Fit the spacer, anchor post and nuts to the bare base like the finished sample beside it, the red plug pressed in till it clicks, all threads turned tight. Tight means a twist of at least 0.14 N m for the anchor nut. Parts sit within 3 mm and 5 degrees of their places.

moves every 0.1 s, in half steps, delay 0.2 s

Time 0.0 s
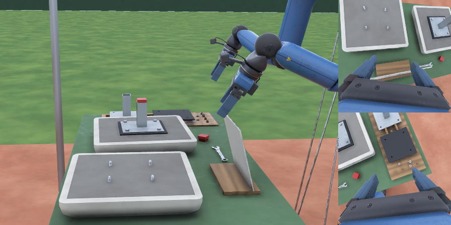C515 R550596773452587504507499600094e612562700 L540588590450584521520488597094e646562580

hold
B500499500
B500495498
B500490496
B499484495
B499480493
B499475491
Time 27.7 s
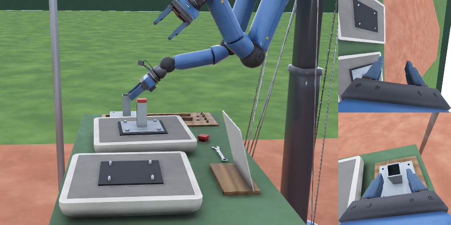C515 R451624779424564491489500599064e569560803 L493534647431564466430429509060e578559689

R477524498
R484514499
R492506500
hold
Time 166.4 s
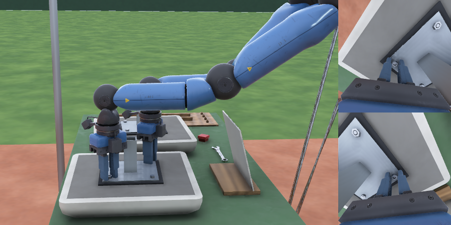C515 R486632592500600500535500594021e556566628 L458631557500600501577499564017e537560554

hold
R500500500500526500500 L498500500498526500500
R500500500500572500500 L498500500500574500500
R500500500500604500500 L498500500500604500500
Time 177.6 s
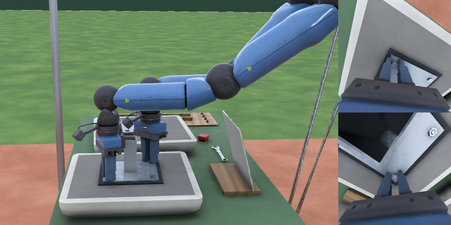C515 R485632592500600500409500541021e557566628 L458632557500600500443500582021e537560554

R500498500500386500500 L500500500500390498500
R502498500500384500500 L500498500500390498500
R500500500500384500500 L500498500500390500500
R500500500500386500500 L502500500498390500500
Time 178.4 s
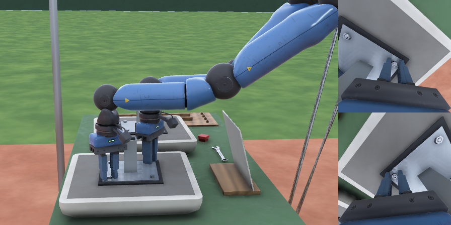C515 R485632592500600500476500403021e557566628 L458632558500600500424500435021e536559554

R500500500500386500500 L500500500500390500500
R500498500500386500500 L500500500500390500500
R500498500500386500500 L500498500500388500500
R500500500500386500500 L502498500500390500500
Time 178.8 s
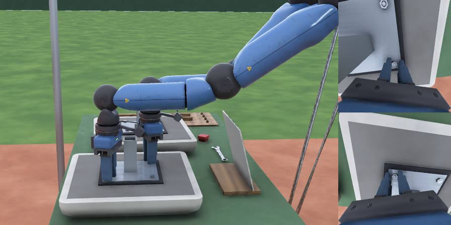C515 R485632592500600500559500419021e557566628 L458632557500600500498500400021e536559554

R500500500500384500500 L502498500500390500500
R500498500500384500500 L500500500500390500500
R502498500500386500500 L500500500500390500500
R502498502500386500500 L500498500500414500500
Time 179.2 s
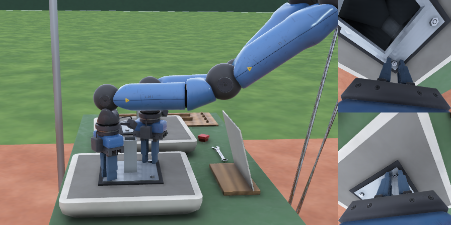C515 R485632592500600500600500493021e556566628 L458632557500600500573500432021e537560554

R500500502500386500500 L500498500500460500500
R500500500500386500500 L500498500500490500500
R500498500500384500500
R500498500500410500500
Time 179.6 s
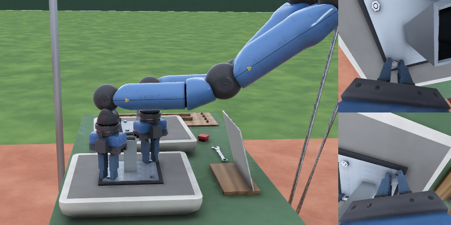C515 R485632592500600500570500572021e556566628 L458631557500600500594500465021e536559554

R500500500500458500500
hold
L502500502
hold
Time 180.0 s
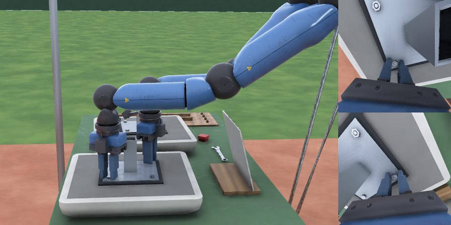C515 R485632592500600500536499593021e556566628 L458631557500600500594500465021e536559554

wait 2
R502498500500500500479 L500498500500500500479
hold
L500500500
R500500500
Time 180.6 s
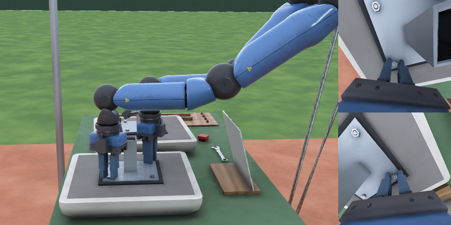C515 R486632592500600500536500593020e556566628 L458631558500600500594500465015e537560554

hold
hold
R500500500500508500500 L500500500500508500500
R500500500500546500500 L500500500500548500500
R500500502500588500500 L500500500500588500500
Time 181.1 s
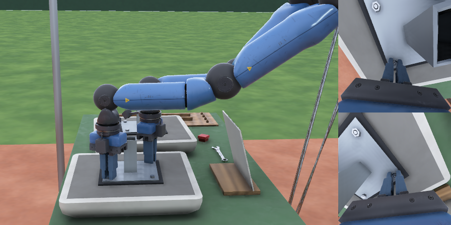C515 R486632592500600500537500593012e556566628 L458631558500600500593500464012e537560554

R500500502500608500500 L500500500500606500500
R500500502500612502500 L500500500500612500500
R500500502500612502500 L500500500500612500500
R500500502500612500500 L500500500500610500500
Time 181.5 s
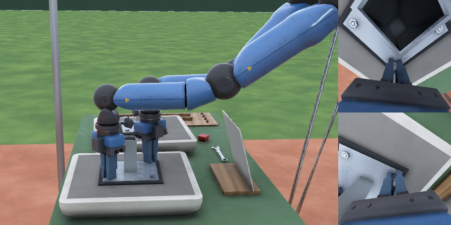C515 R486632592500600500586500551012e557566628 L458631558500600500552500415012e537560554

R500500502500612500500 L500500500500610500500
R500500502500612500500 L500500500500612500500
R500500502500612500500 L500500500500612500500
R500500502500612500500 L500500498500612500500
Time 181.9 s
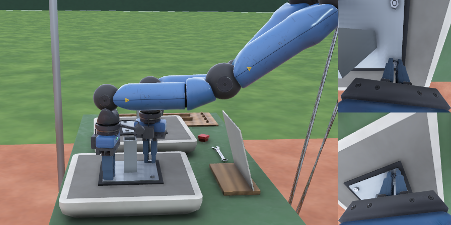C515 R486632592500600500595500469012e557566628 L458632558500600500471500404012e536559554

R500500502500612500500 L500500498500610500500
R500500502500612500500 L500500498500610500500
R500500502500612500500 L500500498502612500500
R500500502502612500500 L500500498502608500500
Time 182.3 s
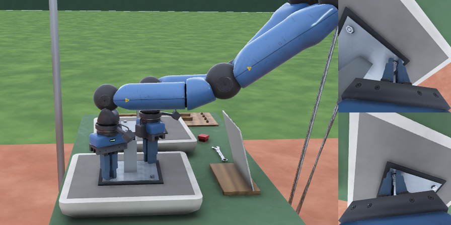C515 R486632592500600500540500408012e557566628 L458632558500600500409500458012e537560554

R500500502500612500500 L500500498500586500500
R500500502500606500500 L500500498500560500500
R500500502500586498500 L500500500500544500500
R500500502500562498500 L500500500500534500500
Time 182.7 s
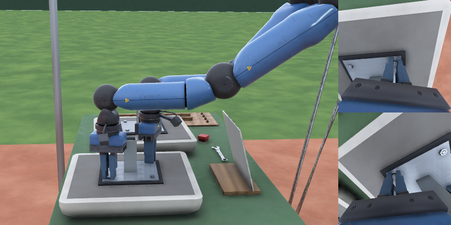C515 R486632592499600500458500409012e557566628 L458632558501600500404501528012e536559554

R500500502502546500500 L500500500500520500500
R500500500502534500500
R500500500500520500500
hold
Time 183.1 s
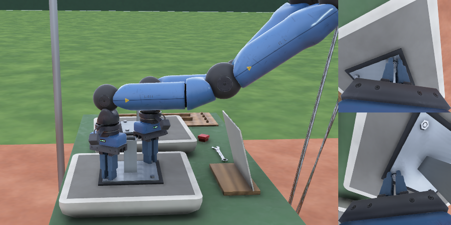C515 R486632592500600500423500436012e556566628 L458632558501600500411500546012e536559554

hold
hold
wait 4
R500500502502528500500 L500502500
R500500502502552500500
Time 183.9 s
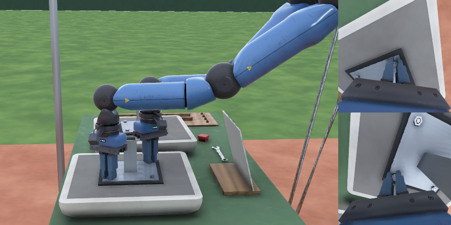C515 R486632592500600500420500440012e557566628 L458632558501600500411500546012e536559554

R500500500500540500500
hold
hold
R500500500500502500539 L500502500500502500540
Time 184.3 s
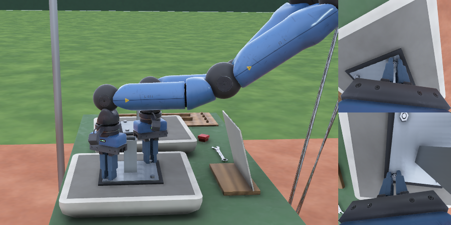C515 R486632592500600500408500461013e557566628 L458632558501600500411500546012e536559554

hold
hold
hold
hold
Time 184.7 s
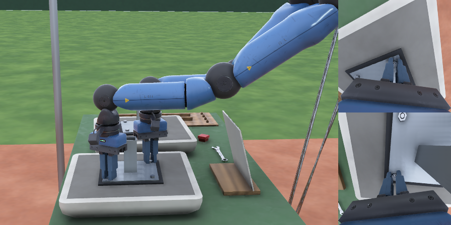C515 R486632592500600500408500462027e557566628 L458632558501600500412500547012e536559554

hold
hold
hold
R500496500 L500496500
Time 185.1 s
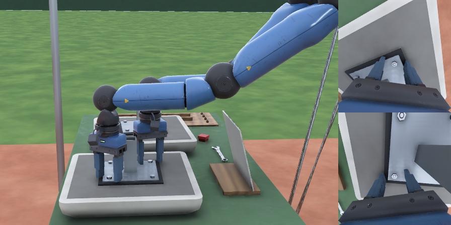C515 R485632592500600500407500462052e557566628 L458632558501600500412501547052e536559554

R500486502 L500492500
R499474506500498500500 L500484500
R494466530502484502500 L502472500499500504500
R489460557505466503500 L504458497497498507500
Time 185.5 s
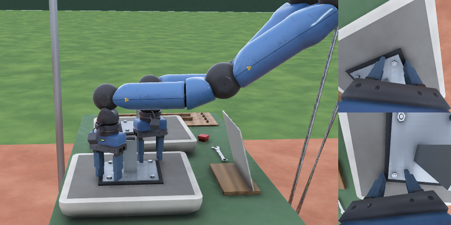C515 R485629592500600500408500462052e557567628 L458630558501600500412501547052e536559554

R489454588509444504500 L511452492496496509500
R489450610511426506500 L514448487496494513500
R496454617516412507500 L524450477495494517500
R502462616520404506500 L531452470496492519500
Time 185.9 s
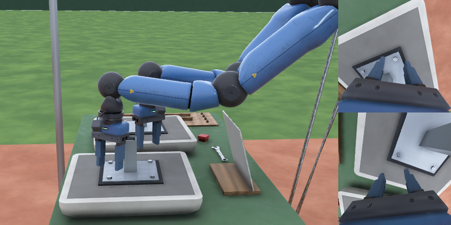C515 R483619610495600505430500429052e559572636 L459620556493600498411495545052e543567553

R511470610524402506500 L538458464496490523500
R518474604527402505500 L541462459495490525500
R527482599531404502500 L545466459493490528500
R533488595535404501500 L545468457495490527500
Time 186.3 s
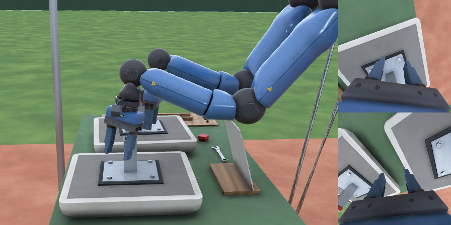C515 R484612634483598513496513401052e568580646 L467610548476597493410480539052e557579551

R538496590537406501500 L545470457495490527500
R543502583540408498500 L545472457496490529500
R548508578544408495500 L546472456496490529500
R551512576548410495500 L546472456498490529500
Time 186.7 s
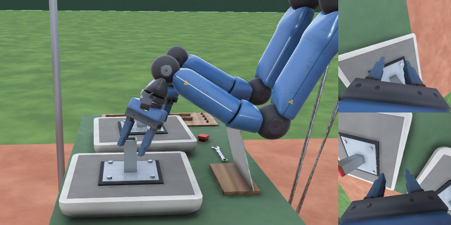C515 R493610654470593522560537429052e583588653 L477604539456589488414462533052e574588549

R557516572551412492500 L546472456498490529500
R560522568553414492500 L547472458497492527500
R562528567557418491500 L545472459499492525500
R566534567561420488500 L543472461500494522500
